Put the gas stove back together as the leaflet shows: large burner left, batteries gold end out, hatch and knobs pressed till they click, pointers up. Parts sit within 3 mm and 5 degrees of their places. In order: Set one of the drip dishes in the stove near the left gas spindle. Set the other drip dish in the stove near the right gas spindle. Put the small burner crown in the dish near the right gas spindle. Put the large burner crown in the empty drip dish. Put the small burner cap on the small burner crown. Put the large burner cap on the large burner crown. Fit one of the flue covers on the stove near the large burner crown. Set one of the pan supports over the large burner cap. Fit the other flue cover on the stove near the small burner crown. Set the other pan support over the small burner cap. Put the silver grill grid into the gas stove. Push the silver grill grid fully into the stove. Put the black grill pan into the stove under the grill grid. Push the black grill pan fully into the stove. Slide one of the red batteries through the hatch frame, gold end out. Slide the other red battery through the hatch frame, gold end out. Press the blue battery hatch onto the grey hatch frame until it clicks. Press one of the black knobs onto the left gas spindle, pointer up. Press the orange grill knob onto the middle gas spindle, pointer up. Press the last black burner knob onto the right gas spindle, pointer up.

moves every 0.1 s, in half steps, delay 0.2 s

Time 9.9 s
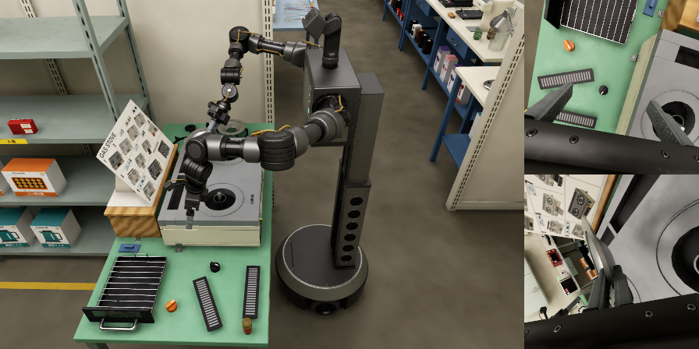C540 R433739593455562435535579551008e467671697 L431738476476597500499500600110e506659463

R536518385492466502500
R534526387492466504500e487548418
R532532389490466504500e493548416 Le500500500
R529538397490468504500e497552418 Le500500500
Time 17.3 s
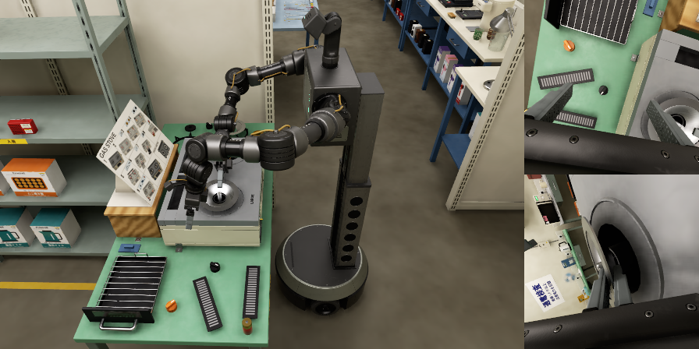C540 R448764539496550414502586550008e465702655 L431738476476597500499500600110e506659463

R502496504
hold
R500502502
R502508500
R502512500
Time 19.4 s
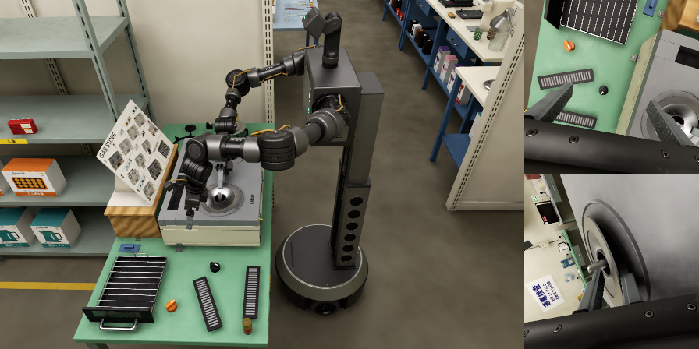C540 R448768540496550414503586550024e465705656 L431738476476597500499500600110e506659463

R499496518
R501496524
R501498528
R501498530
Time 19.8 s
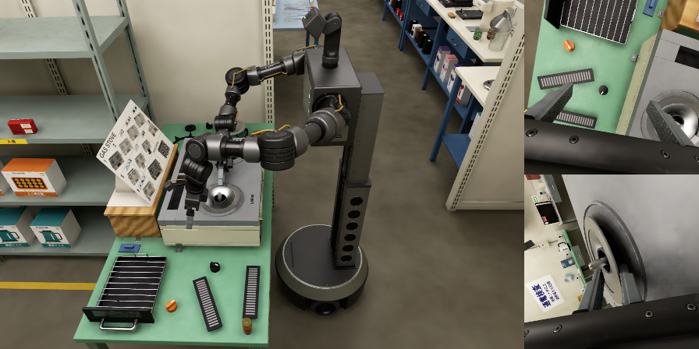C540 R448767543496551414503586551024e464704658 L431738476476597500499500600110e506659463

R501496532
R503488536e495482534
R503472542
R500454546498502500512
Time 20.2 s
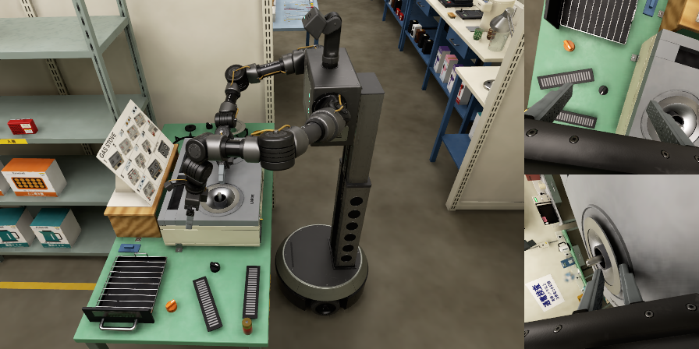C540 R448766550496551414503586551024e464703664 L431738476476597500499500600110e506659463

R492438548494520490500
R488430552489540478500
R488430560483550471500e509494584
R490438566479550471500e513498582
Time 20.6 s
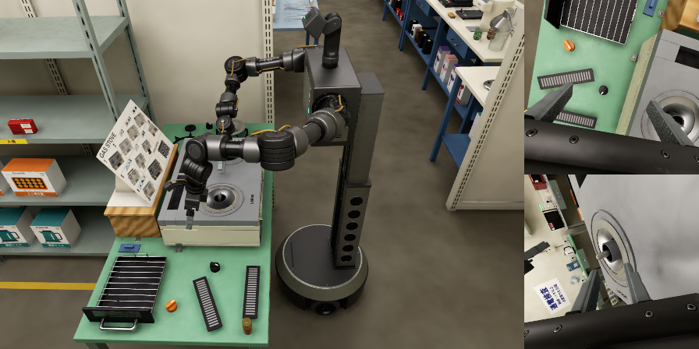C540 R448758558493549413507587549036e463697675 L431738476476597500499500600110e506659463

R494446572477548471500
R497454578475548471500
R503466582473548471500
R505476586471546471500
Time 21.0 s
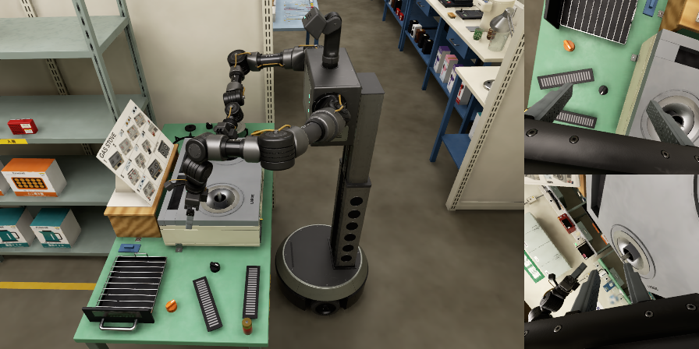C540 R446744573469540414542587525036e465697692 L431738476476597500499500600110e506659463

R509486588469544473500e547556580
R513494588467542473500e554562574
R517502589463542473500e566580570
R515506583465538475500
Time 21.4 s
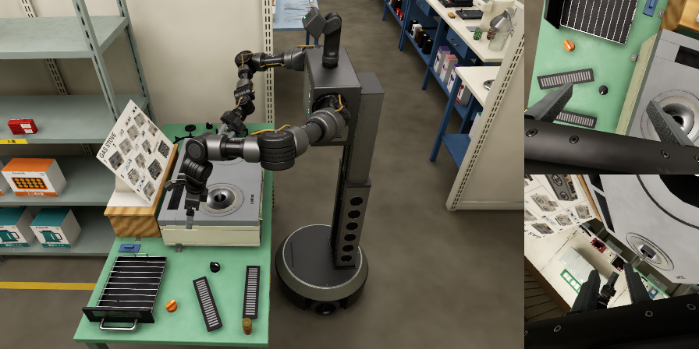C540 R447739591449531420562578491036e473705709 L431738476476597500499500600110e506659463

R510508554476524485500
R503504522490510494500
hold
hold
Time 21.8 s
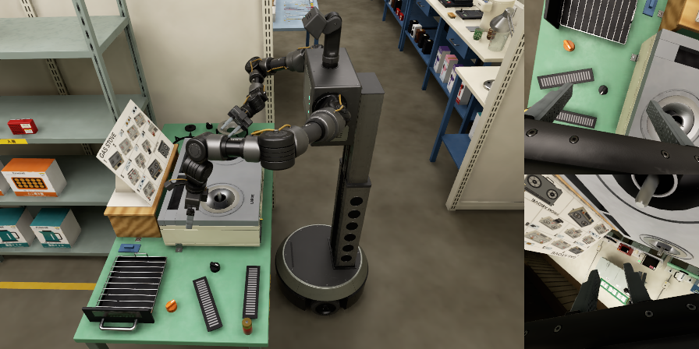C540 R450740605436524427568563462036e486719721 L431738477476597500499500600110e506659463

hold
hold
hold
R502498500
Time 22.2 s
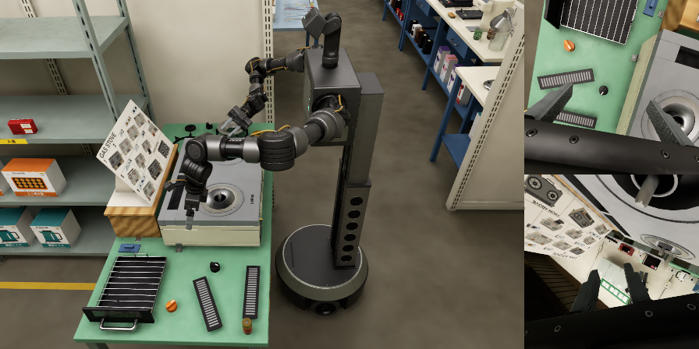C540 R450740604436525427568563462036e486720721 L431738476476597500499500600110e506659463

hold
hold
hold
R502500500
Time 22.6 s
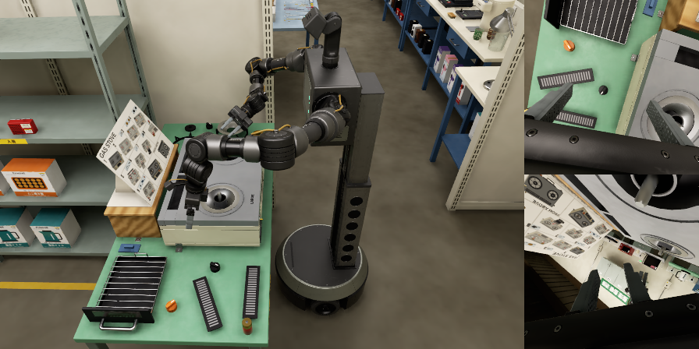C540 R450740604436525427568563462036e486720721 L431738476476597500499500600110e506659463

hold
R505504520490508496500
R514512555474522485500
R521522583463532477500
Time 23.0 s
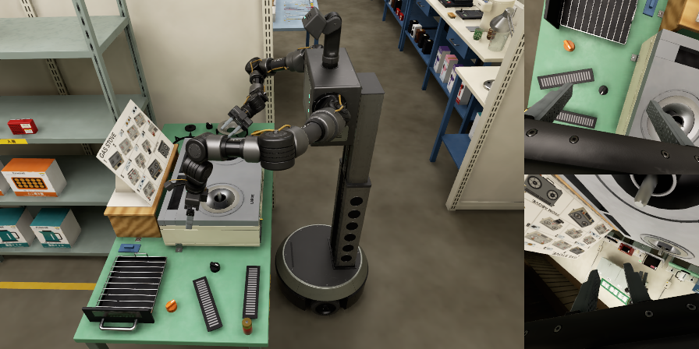C540 R450740604436525427568563462036e486720721 L431738476476597500499500600110e506659463

R525526595457536475500
R525528595455534474500e597562537
R525532593453532474500e591544535
R523536591451532474500e585528535
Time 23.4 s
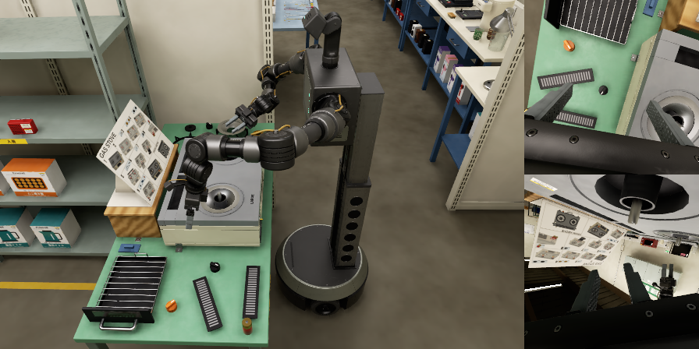C540 R454745621425518437565538434036e501733728 L431738476476597500499500600110e506659463

R523540591451530474500e581516537
R525544593451528474500e575504539
R527548595451526474500e569494540
R529548595449524474500e563482538
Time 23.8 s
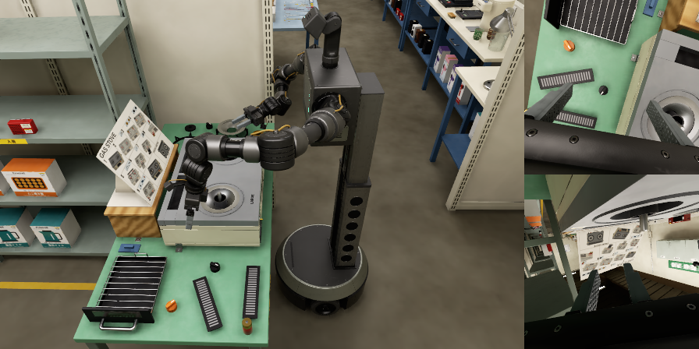C540 R459752639415514448552501415036e519739736 L431738476476597500499500600110e506659463

R529552595449522474500e557474538
R527556595449522472500
R525558593451520470500
R525560595451520470500
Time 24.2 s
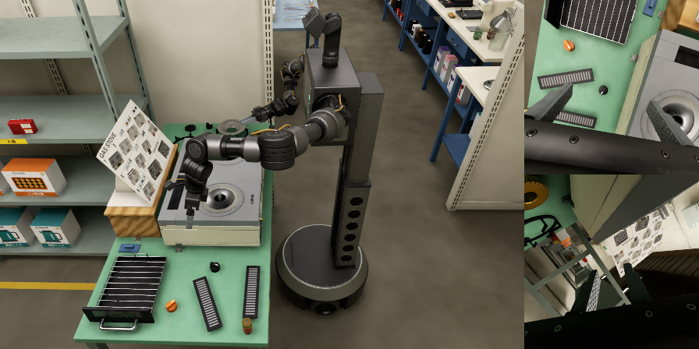C540 R464761656411513457537467413036e532736744 L431738476476597500499500600110e506659463

R525560595451518470500
R523562595451518470500
R521562595453518468500
R517562593455518466500
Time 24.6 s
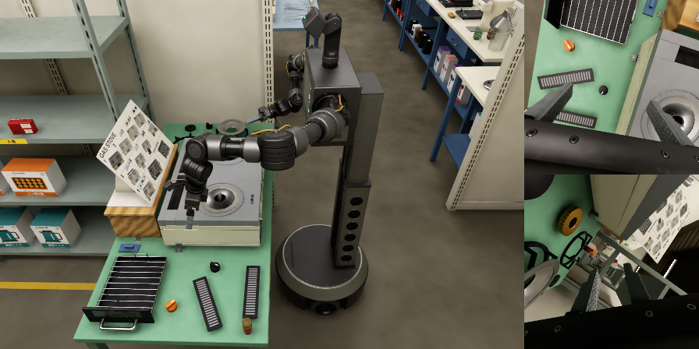C540 R470774678408519465512429430036e541728751 L431738476476597500499500600110e506659463

R513562596455518466500e511460518
R507560598457520467500e505462516
R501558598459522465500
R491550594461524467500
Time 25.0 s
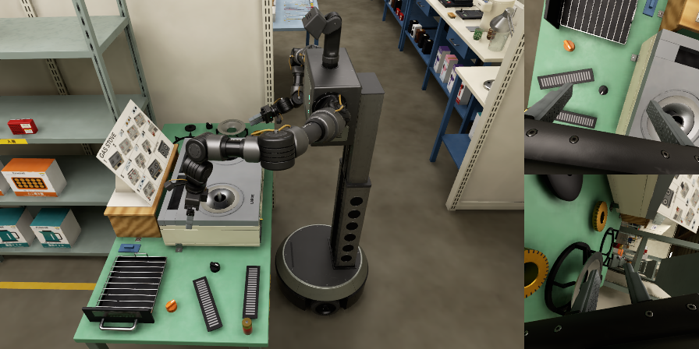C540 R473786695409528468490413452036e545720756 L431738476476597500499500600110e506659463

R479538585465522471500
R478524561475518477500
R487508532
hold
